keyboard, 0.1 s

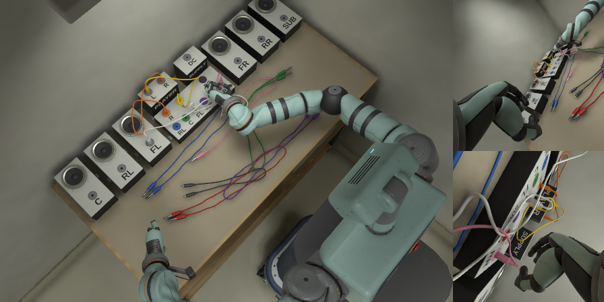R -24 1317 717, 12 37 92, -99 -6 16, 13, tips 14 22 91, 14 58 92, 5 37 62. L -187 1190 179, -8 97 25, 29 26 -92, 12, tips 14 -22 90, 14 -57 91, 5 -37 62. Base. Camera 1421, 0 94 34, 100 0 0

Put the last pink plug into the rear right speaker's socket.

R> a1 r3 s8 k3 e1
